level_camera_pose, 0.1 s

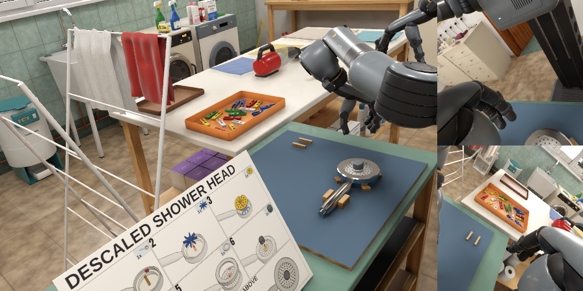R 445 319 1000, 0 100 0, -65 0 76, 96, tips 17 -13 122, 29 106 123, 6 107 125, -18 107 121. L 313 459 897, 0 100 0, -100 0 -2, 50, tips 17 -13 124, 27 -80 125, 6 -80 125, -16 -80 121. Base. Camera 633, -6 46 89, 99 13 0
R611580500500600500435500576096t500500500i500500500m500500500r500500500 L578615474500600500400500498050t500500500i500500500m500500500r500500500 B500500500

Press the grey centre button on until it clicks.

done
